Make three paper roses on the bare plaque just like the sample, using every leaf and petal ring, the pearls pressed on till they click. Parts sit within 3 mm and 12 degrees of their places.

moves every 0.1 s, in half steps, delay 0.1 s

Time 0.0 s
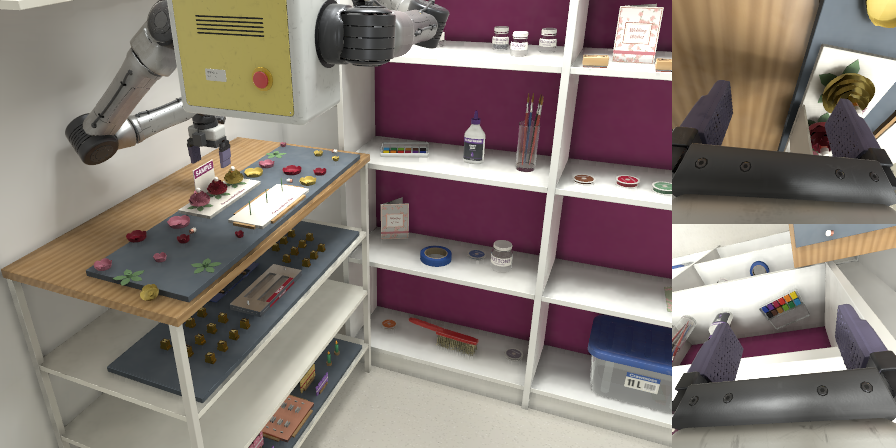C526 R519600732500600500410500544094e551567658 L402665689500600500590500456094e342625634

hold
R496510491 L500492500
R489524476 L500478500
R480542458 L507462507e490486528
R472556444 L517452518e483470562
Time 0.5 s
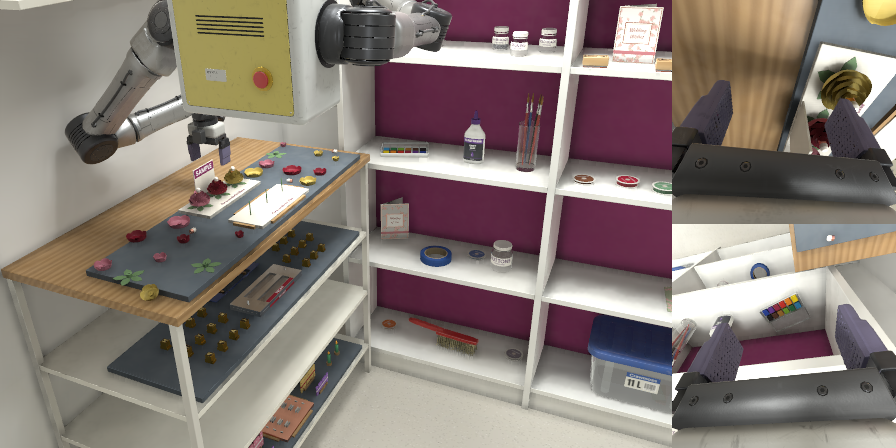C526 R516604727500600500410500544094e554571656 L403661689500600500590500456094e341624636

R470564436 L534450530e489468589
R502490511 L496498505
L498498501
hold
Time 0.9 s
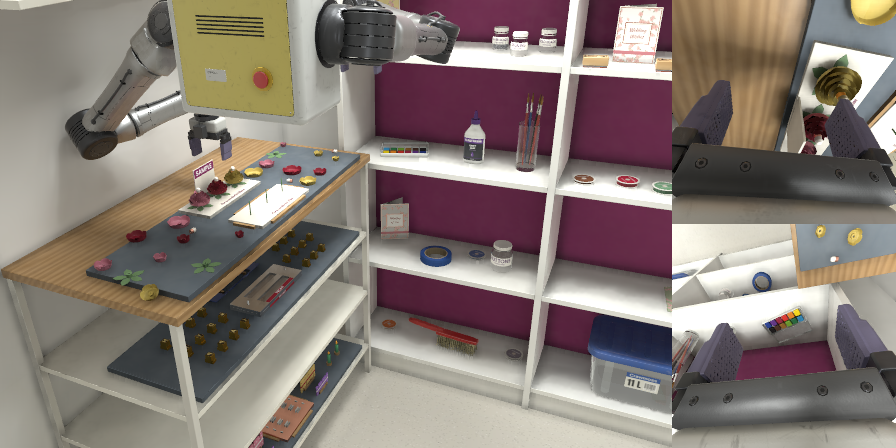C526 R516605725500600500410500544094e555572655 L404659690500600500590500456094e341623638

R497506499
hold
hold
B500494501
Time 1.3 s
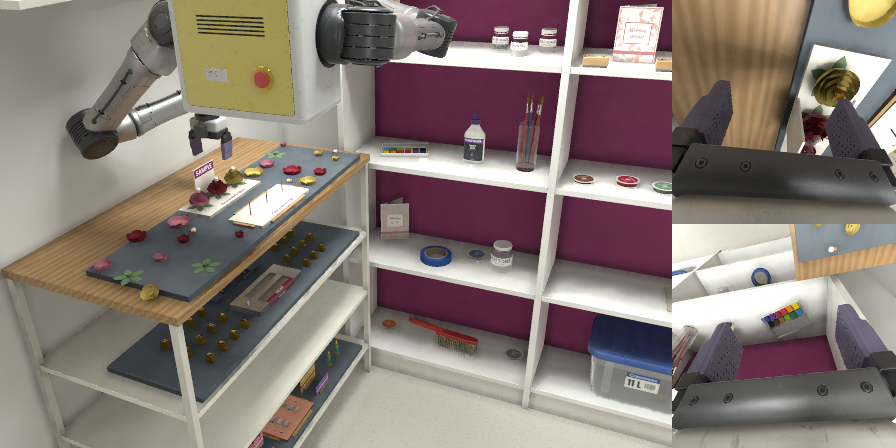C526 R516606725500600500410500544094e555573655 L404660690500600500590500456094e341623638

B500484501
B500471501
B500458500
B500447500
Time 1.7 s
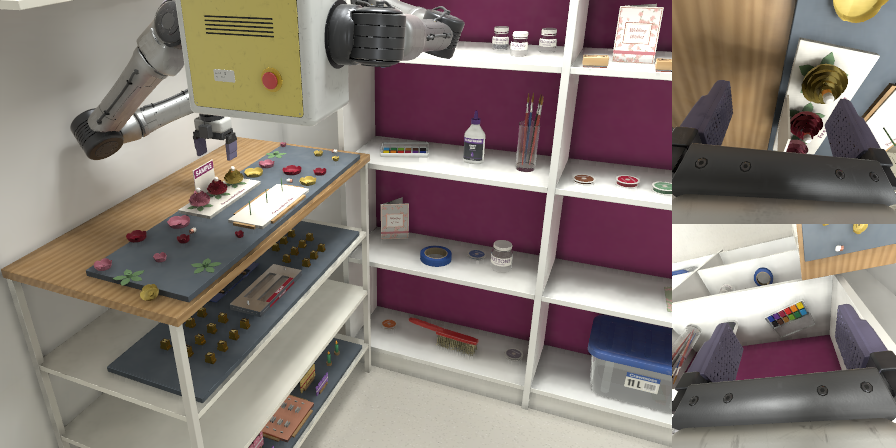C526 R524606721500600500410500544094e564573651 L412659686500600500590500456094e350623633

B500439501
B500435501
B500432501
B500432501
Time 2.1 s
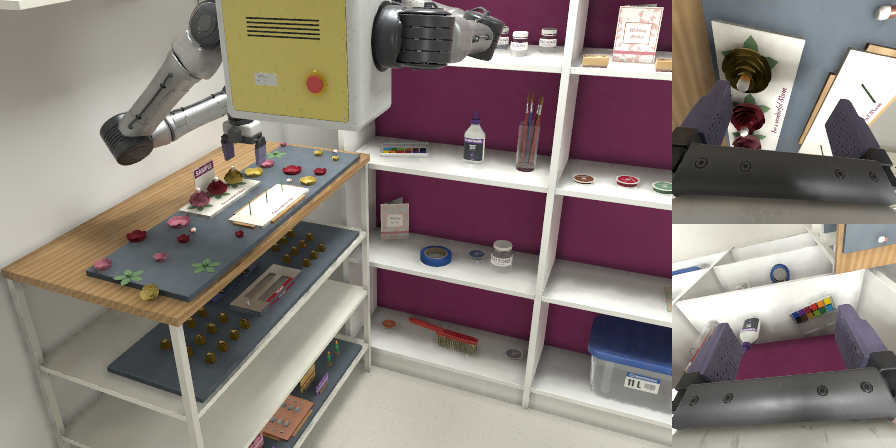C526 R548606710500600500410500544094e588573640 L436659674500600500590500456094e373623622

B500435501
B500441501
B500449501
B500459501
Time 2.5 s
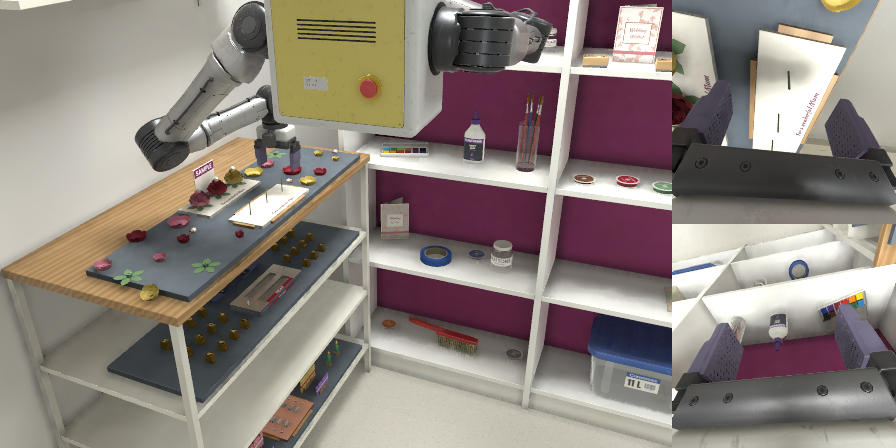C526 R570606699500600500410500543094e610573629 L458660662500600500590500457094e396623610

B500470500
B500483500
hold
B500501504
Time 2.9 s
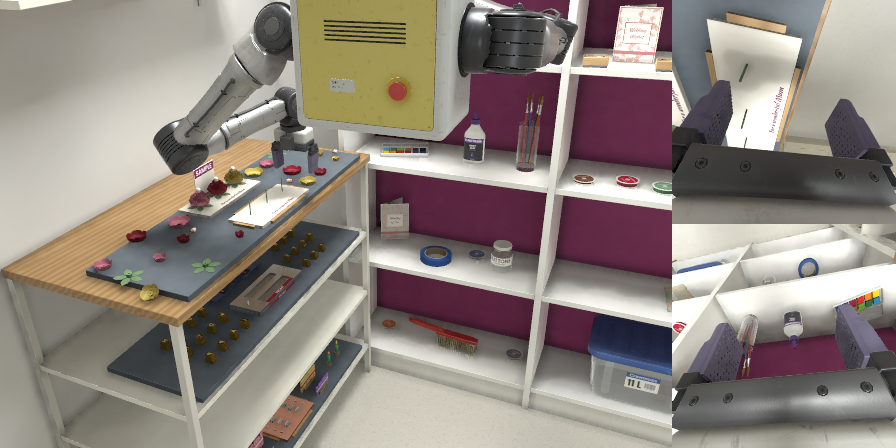C526 R578606695500600500410500543094e618573625 L466660659500600500590500457094e404623606

B500501509
B500500515
B500499520
B500498525
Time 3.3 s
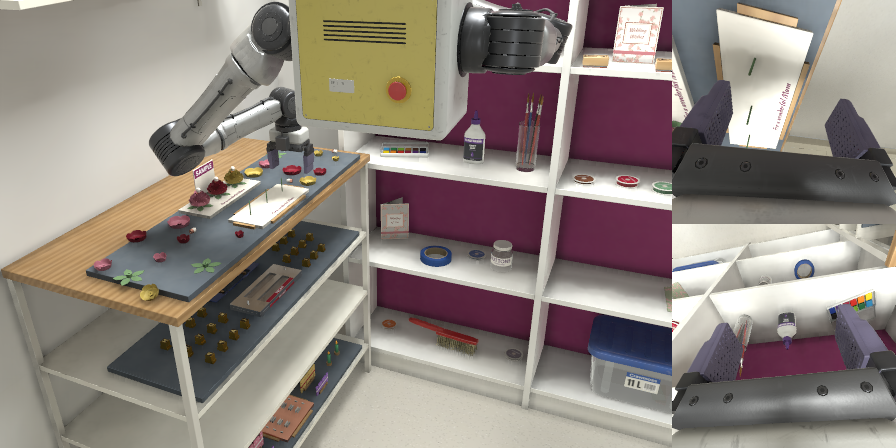C526 R572606697500600500408500540094e615573629 L462660657500600500592500460094e402623602

B500498530
B500498535
B500498539
B500498544
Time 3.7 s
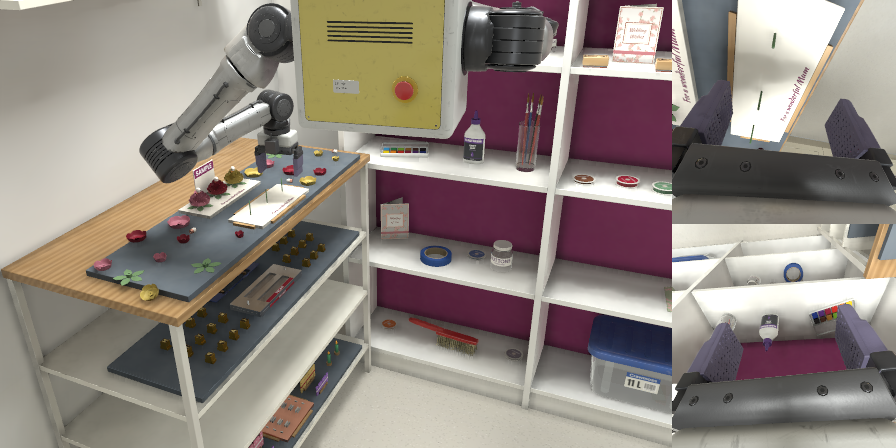C526 R559606702500600500405500531094e609573638 L453659651500600500595500469094e399623591

B500498549
B499498554
B499497558
B500497562
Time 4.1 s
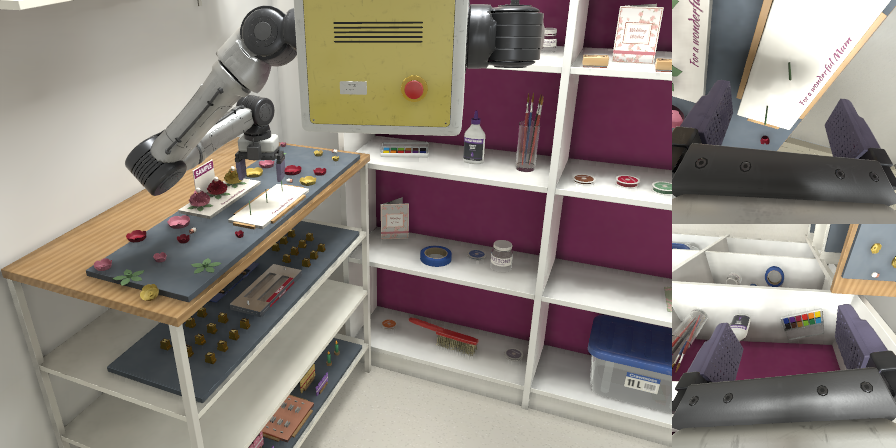C526 R541606705500600500402500518094e600573647 L443659641500600500598500482094e397623577

B499497566
B498497569
B498496572
B499495575
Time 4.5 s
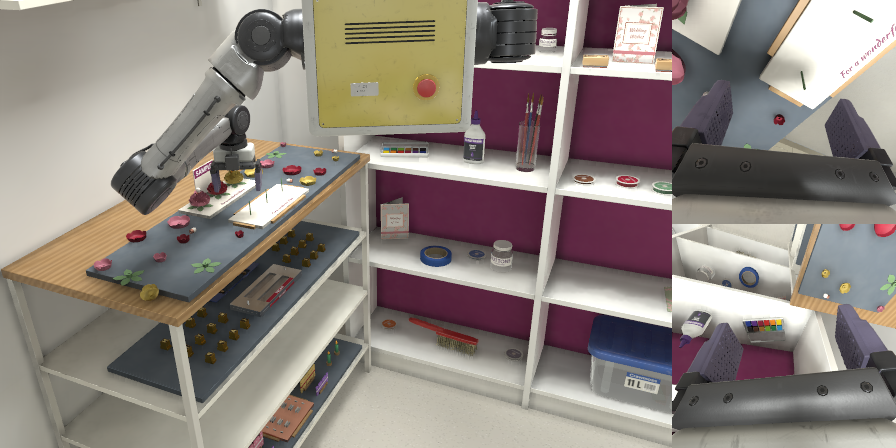C526 R510606705500600500400500497094e578573663 L428659621500600500600500503094e397623546

B498495579
B497496581
B497496584
B497495586
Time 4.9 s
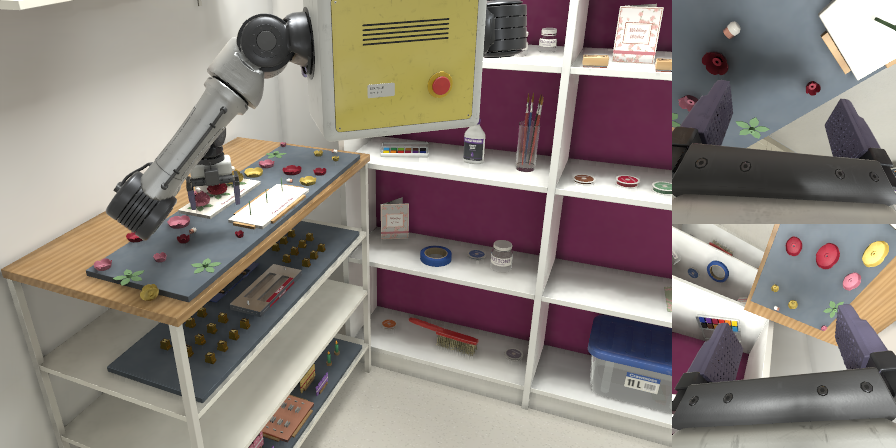C526 R478606698500600500404500474094e555573672 L418659597500600500596500526094e405623517

B496495587
B495495588
B495496589
B494496591
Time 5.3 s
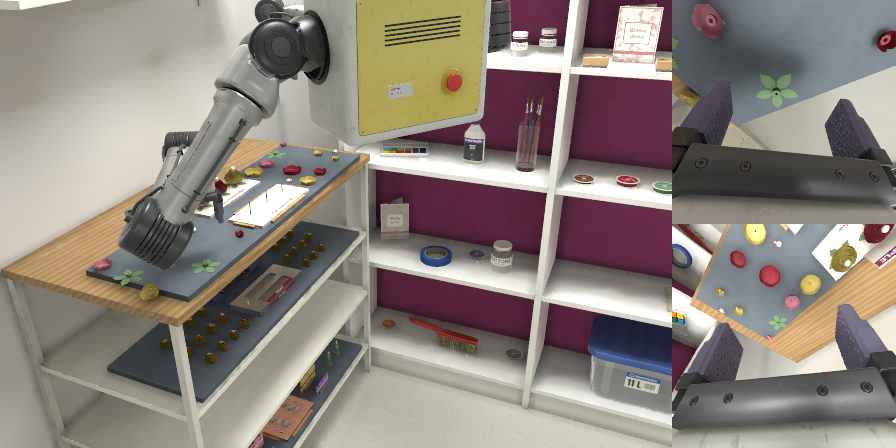C526 R447606681500600500413500450094e527573675 L414659569500600500587500550094e422623488

B494496591
B494496592
B494497592
B494498592
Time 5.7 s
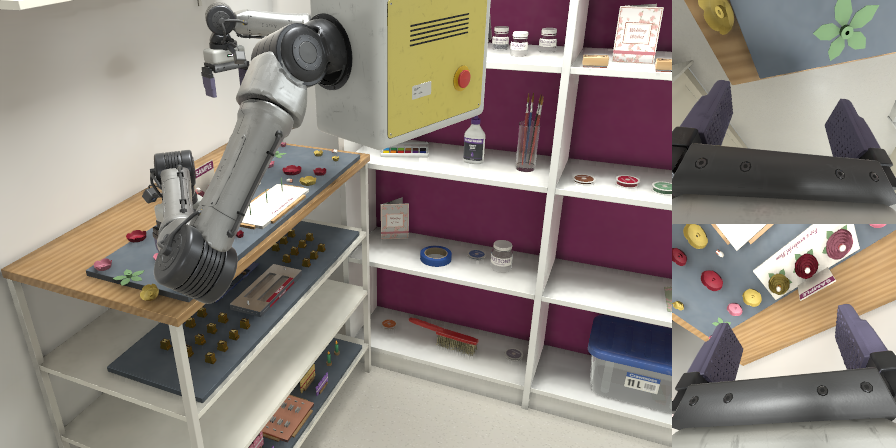C526 R419606655500600500429500429094e499573670 L417659538500600500571500571094e445623462

B494498591
B494498589
B494499588
B494499587
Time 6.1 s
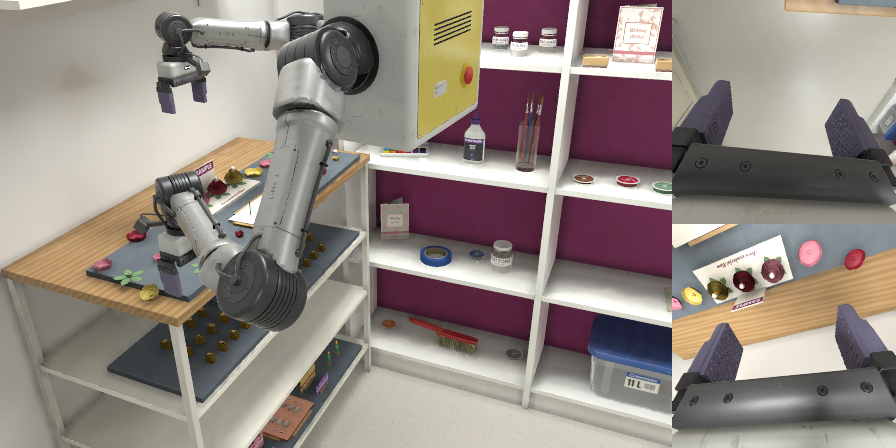C526 R400606623500600500450500414094e472573658 L427659509500600500550500586094e474623443

B494499585
B494500583
B495501580
B495501578
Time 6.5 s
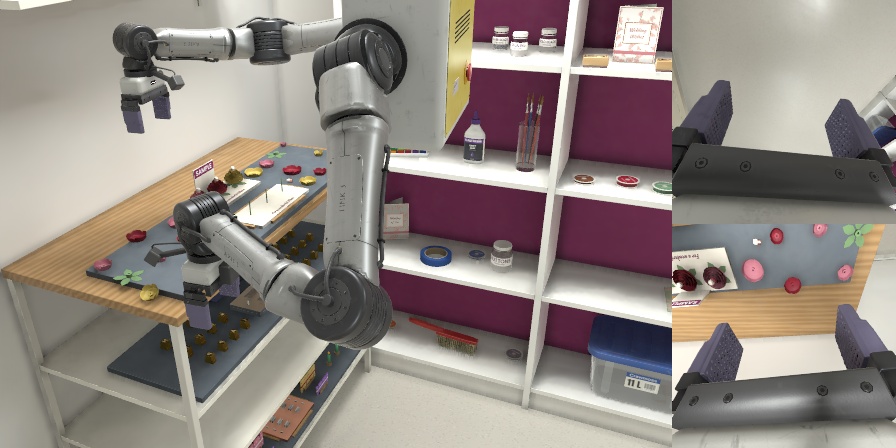C526 R389606589500600500472500404094e451573640 L443659484500600500528500596094e504623431

B496500575
B496500572
B497501568
B497502564
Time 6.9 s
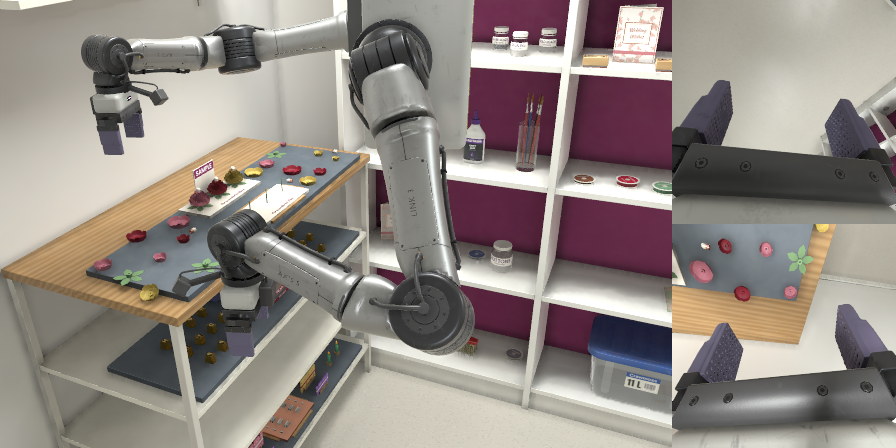C526 R386606558500600500492500400094e436573620 L460660467500600500508500600094e532623428

B497501560
B497501557
B498501552
B499501548
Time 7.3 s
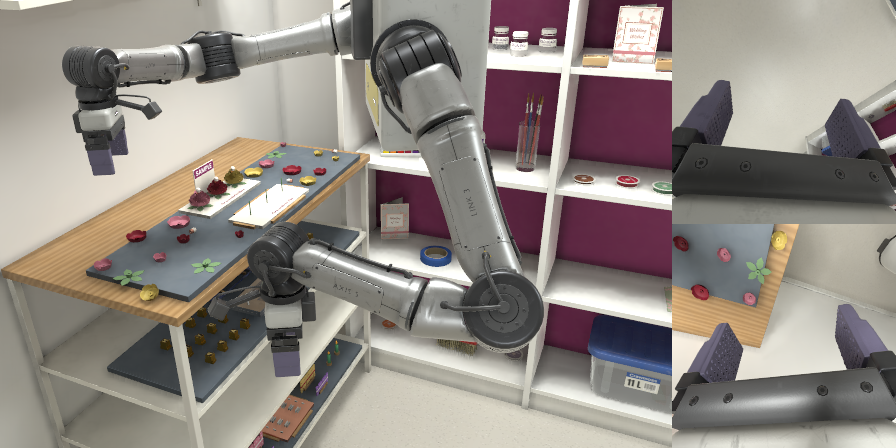C526 R388606532500600500509500400094e427573603 L477660455500600500491500600094e553623428

B499501543
B499501538
B499500534
B499500529
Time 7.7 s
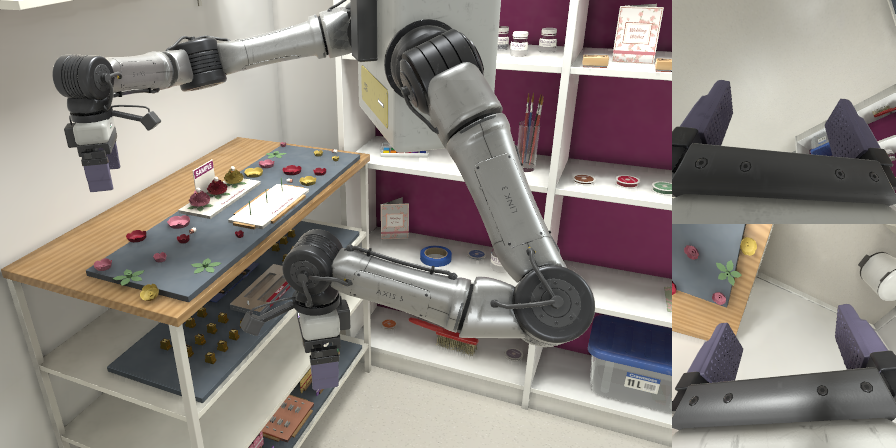C526 R392606515500600500520500402094e423573590 L488659449500600500480500598094e568623431

B499501523
B499501518
B500500513
B500500508
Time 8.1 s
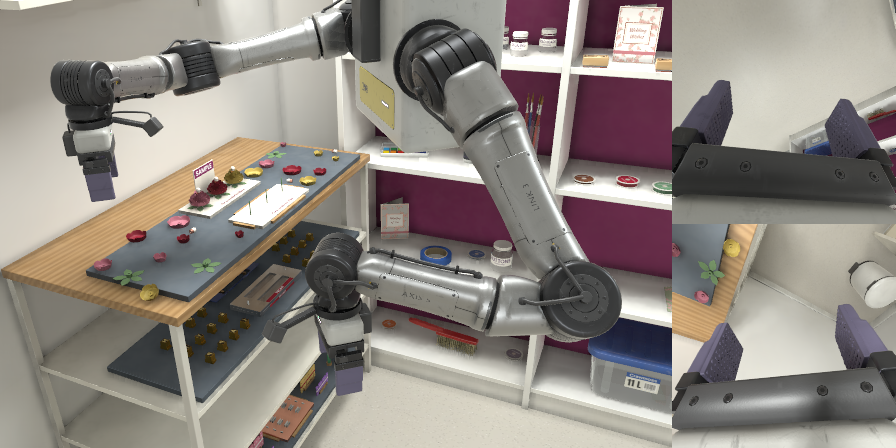C526 R395606507500600500526500403094e421573583 L495659446500600500474500597094e575623433

hold
hold
hold
hold
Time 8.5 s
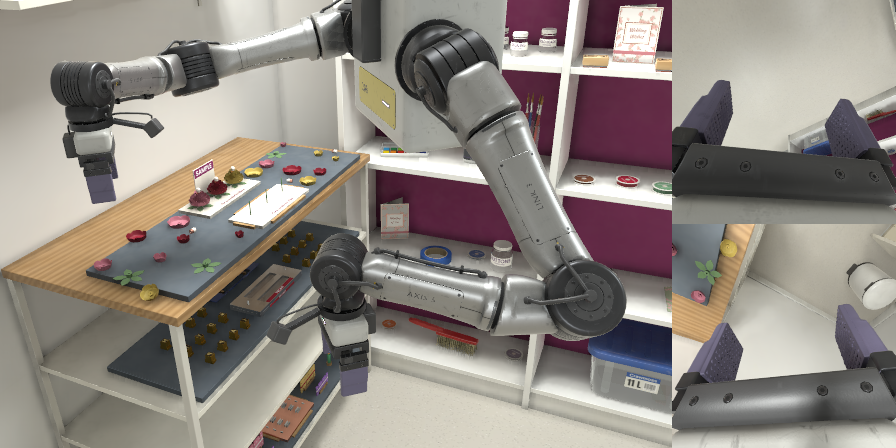C526 R395606507500600500526500403094e421573583 L495659446500600500474500597094e575623433

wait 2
E494500
E480498
E459497
E434495
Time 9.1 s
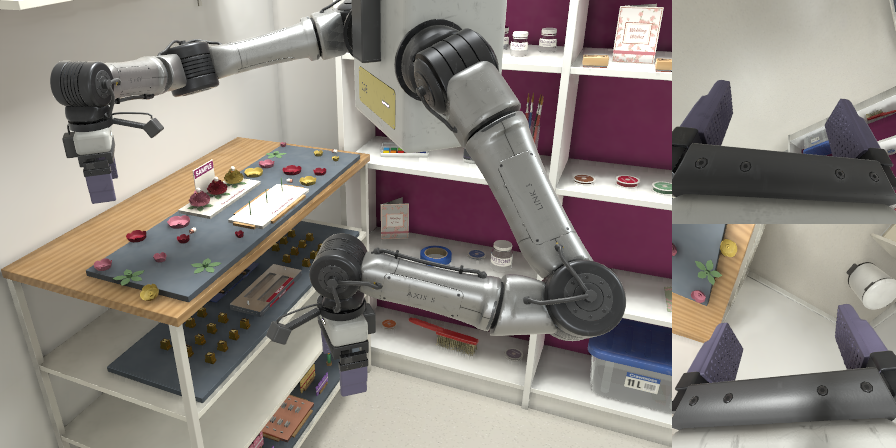C526 R395606507500600500526500403094e421573583 L495659446500600500474500597094e575623433

E409493
E386491
E365489
E347488
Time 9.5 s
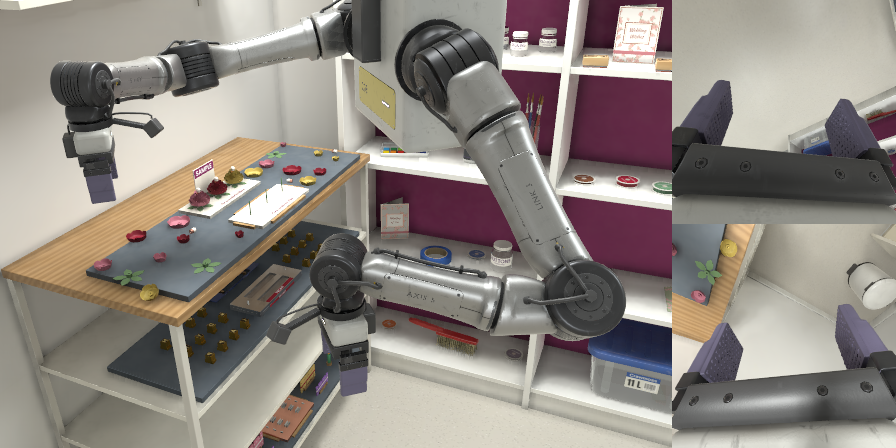C526 R395606507500600500526500403094e421573583 L495659446500600500474500597094e575623433

E332487
E321486
E314486
E310485
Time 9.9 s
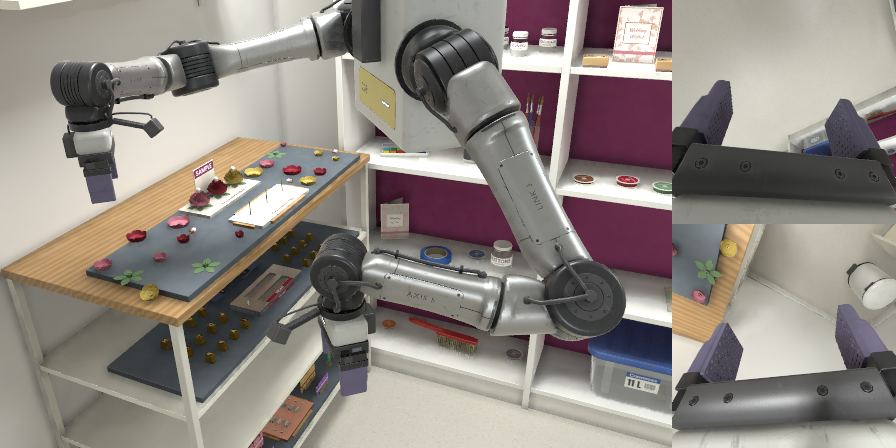C526 R395606507500600500526500403094e421573583 L495659446500600500474500597094e575623433

E310485
E314486
E322486
E334487
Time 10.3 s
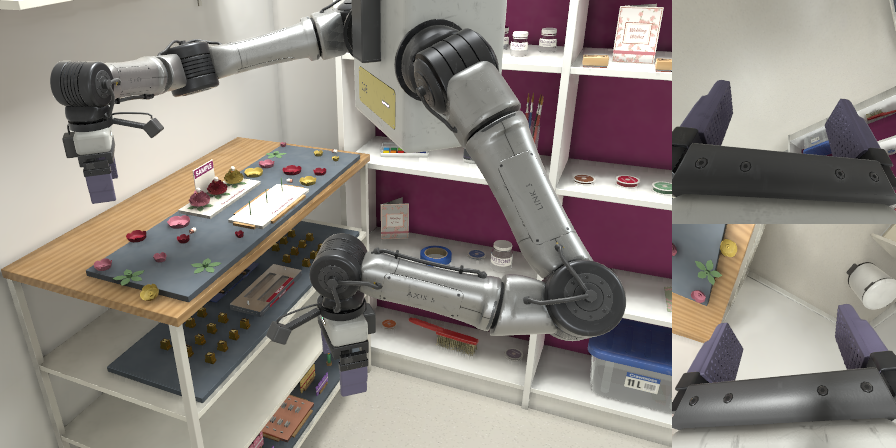C526 R395606507500600500526500403094e421573583 L495659446500600500474500597094e575623433

E349488
E367490
E388492
E412493
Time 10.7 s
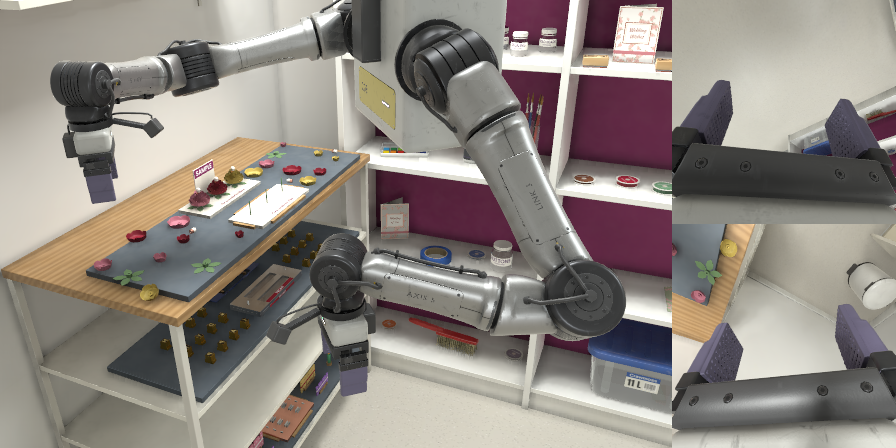C526 R395606507500600500526500403094e421573583 L495659446500600500474500597094e575623433

E438495
E463497
hold
hold
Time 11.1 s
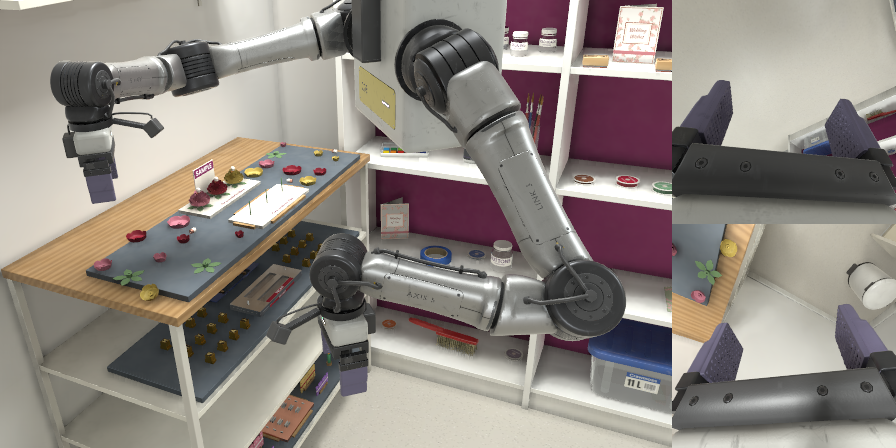C526 R395606507500600500526500403094e421573583 L495659446500600500474500597094e575623433

hold
hold
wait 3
R501500498498500499500
R504502496496500498500
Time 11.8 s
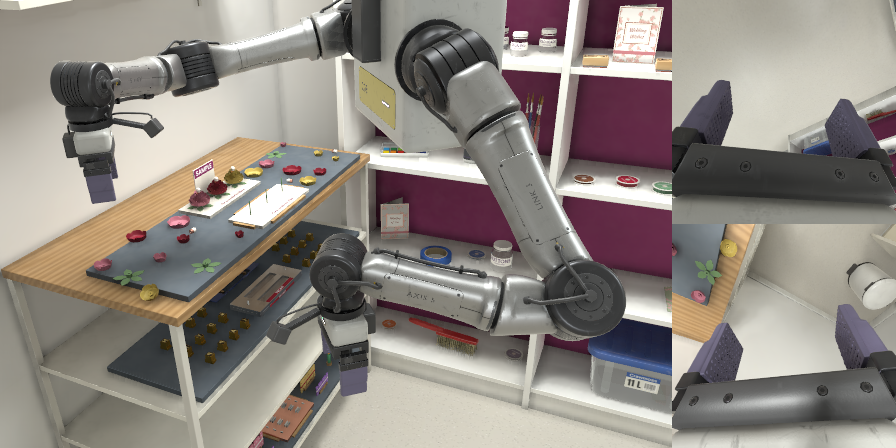C526 R395606507500600500526499403094e421573583 L495659446500600500474500597094e575623433

R509506491492502494500
R513508487487504491500e498504508
R517510479481506488500e498504513
R521508475477506484500e497504514
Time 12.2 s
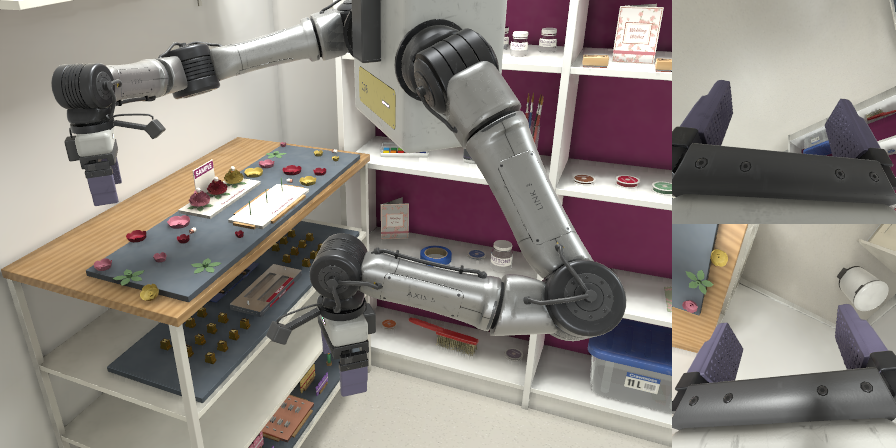C526 R397608504506599491523490403094e421574584 L495659446500600500474500597094e575623433

R528510471472508479500e498512517
R532506467470512476500e499514520
R536502464465516471500e500520522
R537496462462518468500e500520527
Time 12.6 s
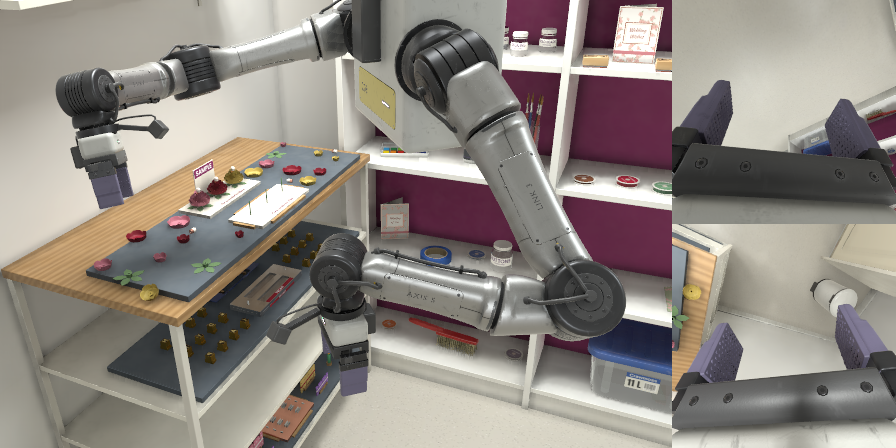C526 R404609497520593469512466407094e421577588 L495659446500600500474500597094e575623433

R539490462461522462500e500520527
R538480461459526457500e501522530
R532472462457530452500e502524532
R526464466458534445500e503524535
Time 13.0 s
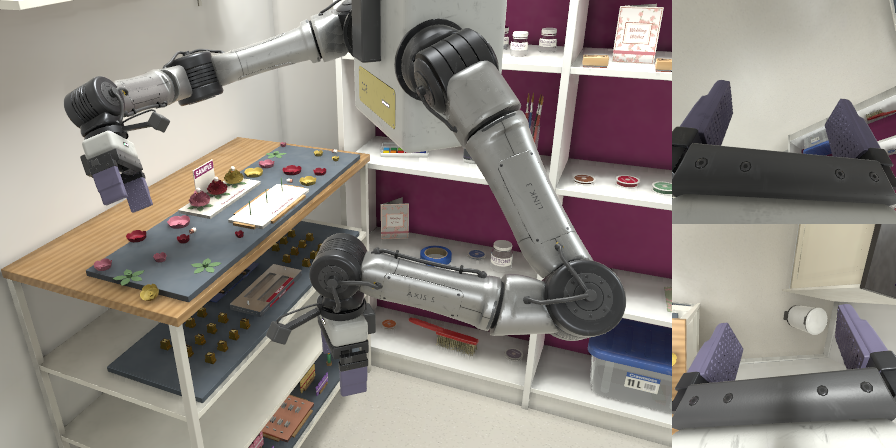C526 R411605489536571440482442421094e421581594 L495659446500600500474500597094e575623433

R517458470461538440500e503522535
R505452476461544436500e504526538
R490450484462548432500e505528538
R474452494465550427500e508530542
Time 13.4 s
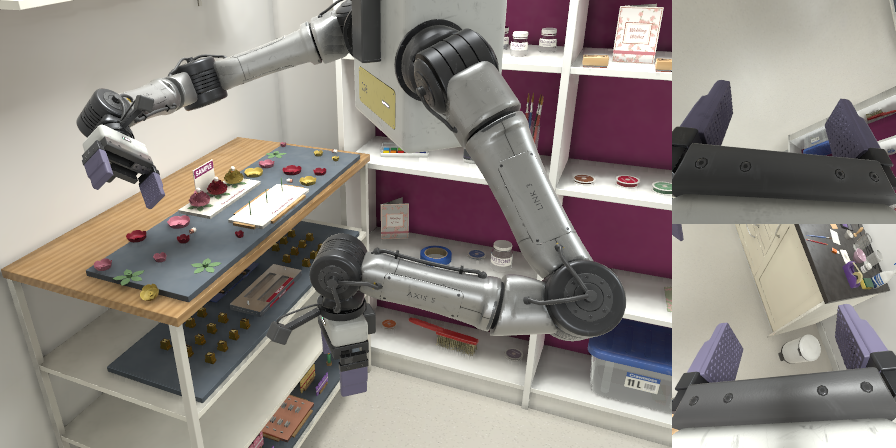C526 R412596484537533413435442451094e421586601 L495659446500600500474500597094e575623433

R458458504470552422500e509528540
R442470513474554418500e511528541
R429486525478556415500e513528542
R424506536480558414500e513528542
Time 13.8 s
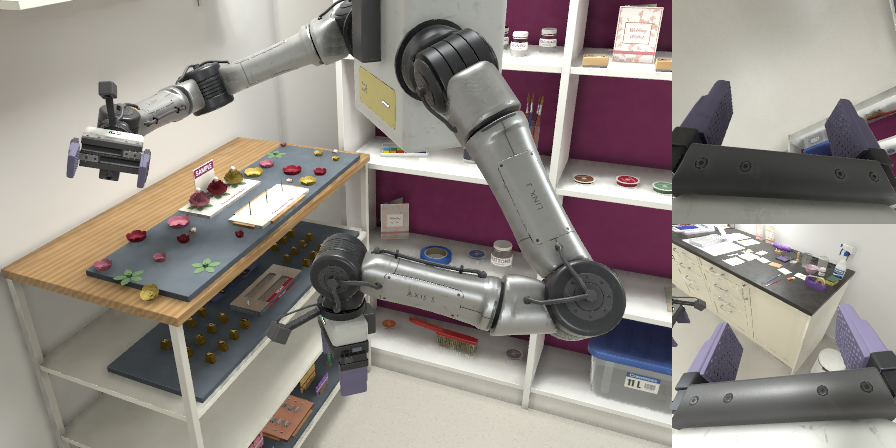C526 R401589486509501400401486491094e423591610 L495659446500600500474500597094e575623433

R419526547486560412500
R420548556490560412500
R425568565495560412500e516522544
R437588573499560412500e517520542
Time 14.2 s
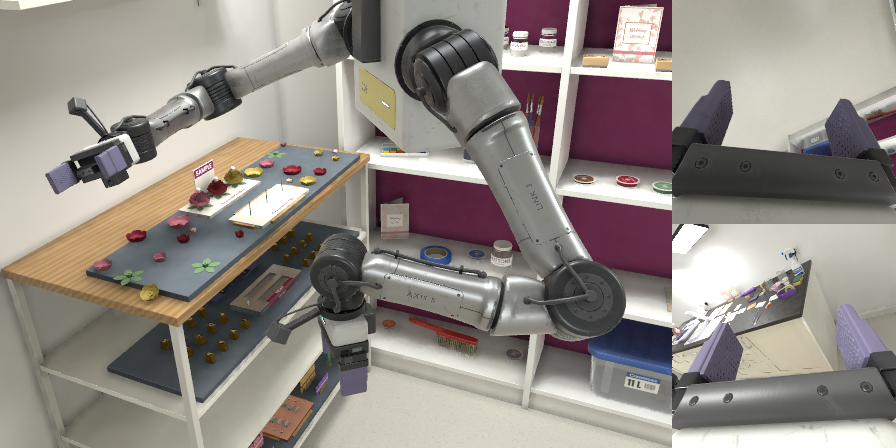C526 R385598497466501406417547530094e426596619 L495659446500600500474500597094e575623433

R452604583505558413500e517518542
R471614589509556415500e518518540
R492622592514554418500e517516538
R509622594518552424500
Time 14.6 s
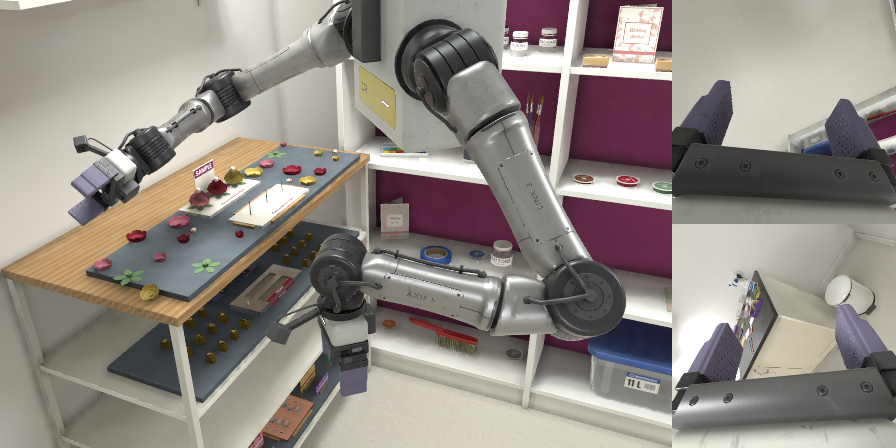C526 R379621515442535426475579557094e430600627 L495659446500600500474500597094e575623433

R528620597521550426500
R546612597524546429500
R558602594526542435500
R567588589528536440500
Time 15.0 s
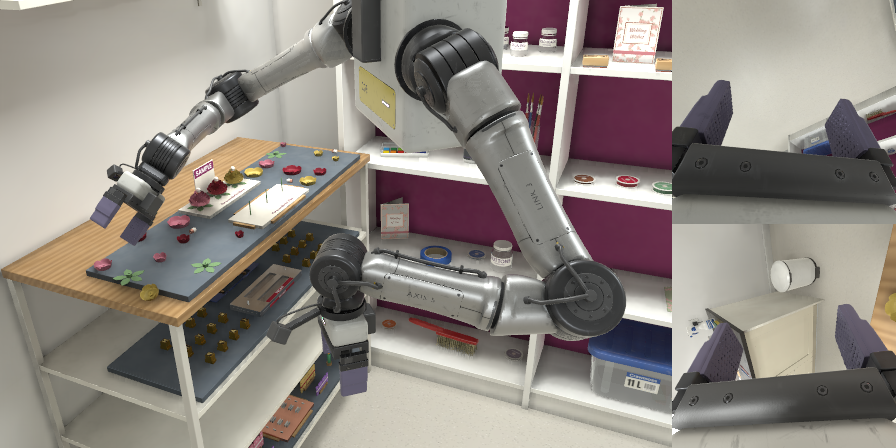C526 R387644535449573454534566567094e433602634 L495659446500600500474500597094e575623433

R572576585528532445500
R573560581528528449500
R572548574527524455500
R570538566527520460500
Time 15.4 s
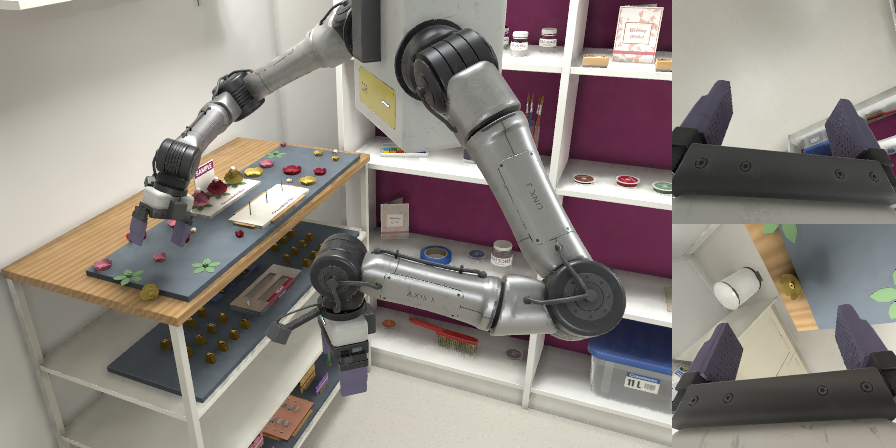C526 R402658552473594479567534566094e436603640 L495659446500600500474500597094e575623433

R564528556524518465500e513510515
R555520547520514470500
R545514540516510477500
R535508533513506482500
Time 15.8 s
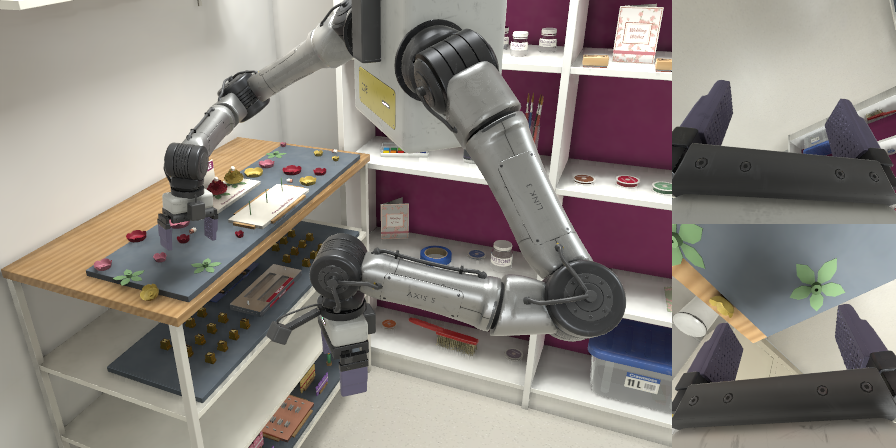C526 R414662563494600495579508561094e439604643 L495659446500600500474500597094e575623433

R525504521511504487500
R516502513506504492500
hold
hold
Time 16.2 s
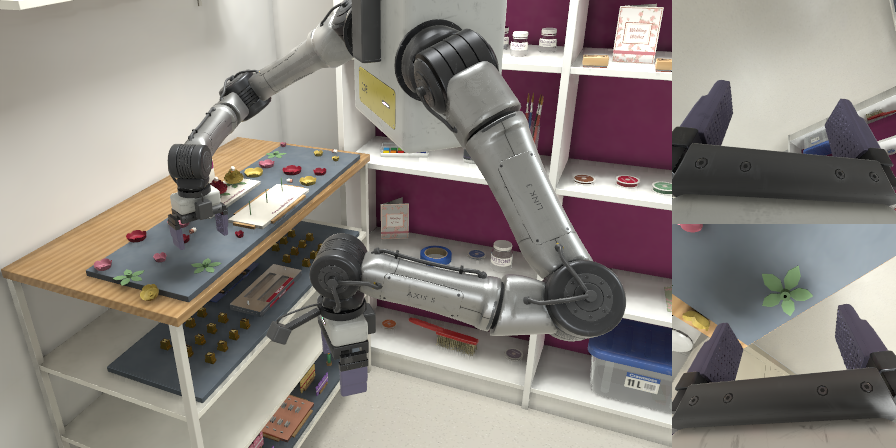C526 R418663566500600500581500559094e439604644 L495659446500600500474500597094e575623433

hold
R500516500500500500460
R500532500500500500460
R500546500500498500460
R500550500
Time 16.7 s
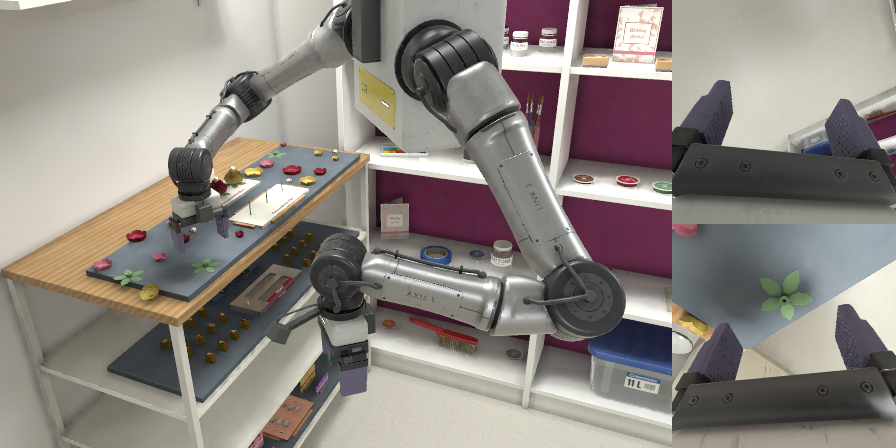C526 R418667566500600500581500559094e440606643 L495659446500600500474500597094e575623433

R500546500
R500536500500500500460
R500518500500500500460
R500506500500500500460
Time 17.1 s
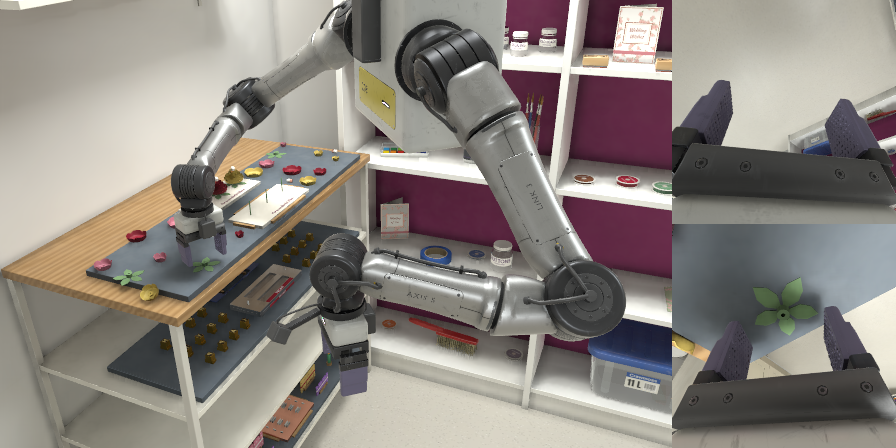C526 R418676566500600500580500560064e441609641 L495659446500600500474500597094e575623433

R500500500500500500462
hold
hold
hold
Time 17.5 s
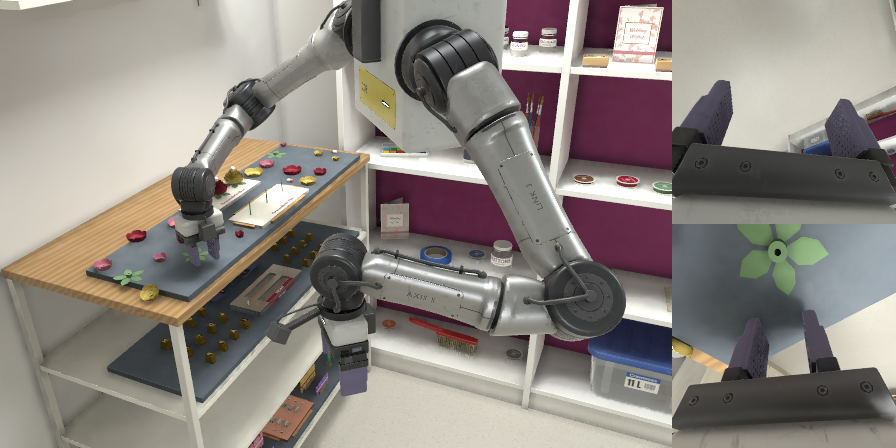C526 R418676566500600500580500560028e441609641 L495659446500600500474500597094e575623433

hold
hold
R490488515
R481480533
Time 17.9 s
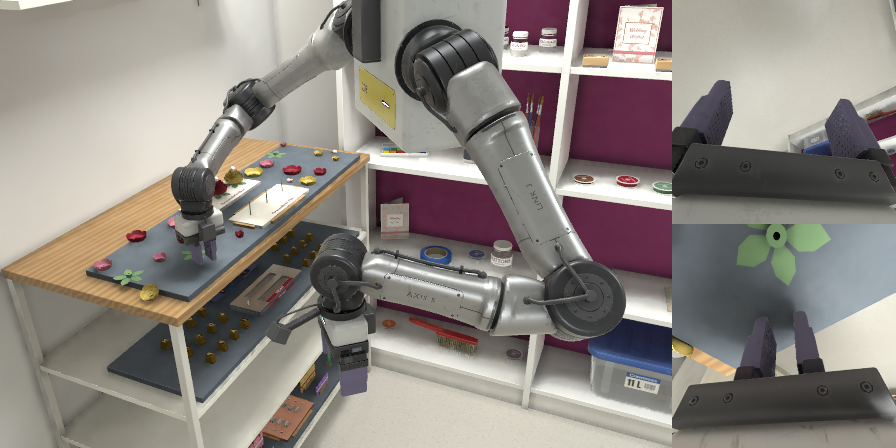C526 R418675567500600500580500560021e441609642 L495659446500600500474500597094e575623433

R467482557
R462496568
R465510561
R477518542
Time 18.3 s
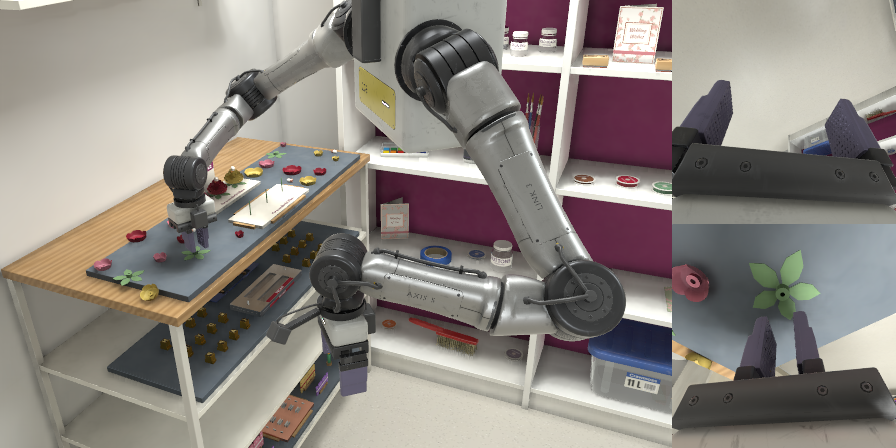C526 R411674579500600500580500560021e443604650 L495660446500600500474500597094e575623433

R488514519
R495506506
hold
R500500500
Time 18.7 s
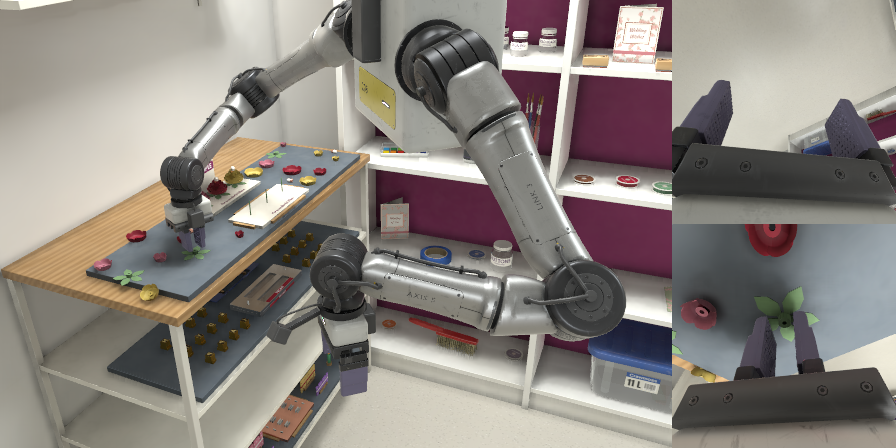C526 R409676581500600500580500560021e443604651 L495659446500600500474500597094e575623433

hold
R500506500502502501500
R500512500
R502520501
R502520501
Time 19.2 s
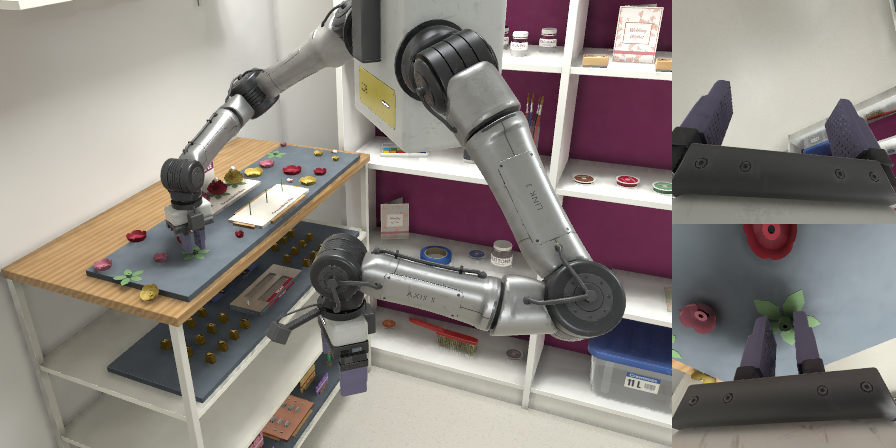C526 R409678581500600501581500559021e444605650 L495659446500600500474500597094e575623433

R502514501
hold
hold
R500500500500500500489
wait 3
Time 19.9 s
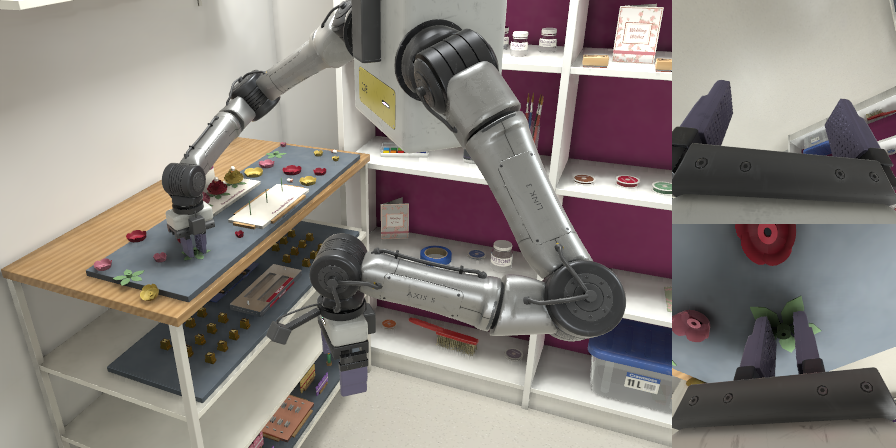C526 R409680582500600501581500559021e444606650 L495659446500600500474500597094e575623433

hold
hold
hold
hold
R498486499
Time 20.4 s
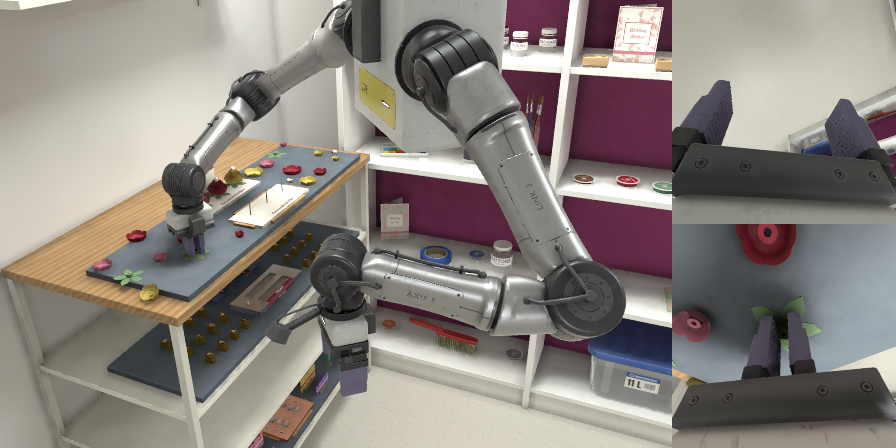C526 R409680582500600501581500559012e444606650 L495659446500600500474500597094e575623433

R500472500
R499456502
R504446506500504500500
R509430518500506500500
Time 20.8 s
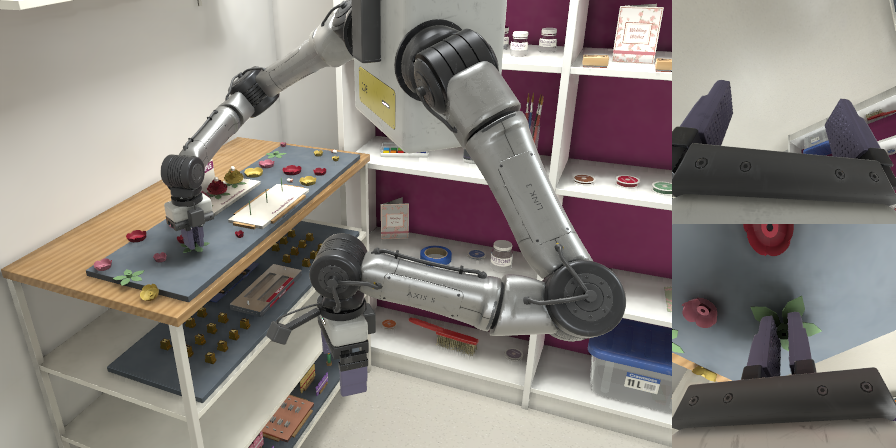C526 R409672582500600501581500558012e443603652 L495659446500600500474500597094e575623433

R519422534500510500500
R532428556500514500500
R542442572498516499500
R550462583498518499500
